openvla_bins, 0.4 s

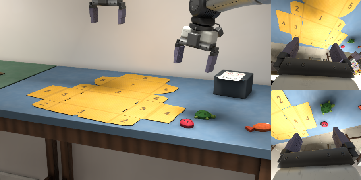R 175 -80 1063, -15 94 31, 82 29 -49, 94. L -97 -249 1252, 0 95 30, 94 10 -33, 94. Base. Camera 413, 0 -95 -30

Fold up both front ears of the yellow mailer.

105 123 145 127 124 124 255 128 128 128 128 128 128 255 128 128 128
